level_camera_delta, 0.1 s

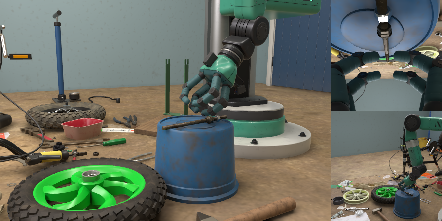R 68 135 717, -57 76 -31, 47 0 -88, 20, tips 18 -18 130, 18 18 131, -18 18 130, -18 -18 131. Camera 330, 0 18 98, 100 0 0

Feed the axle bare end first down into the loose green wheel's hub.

R500503500500499500500t500500500i500499499m500500500r500501499
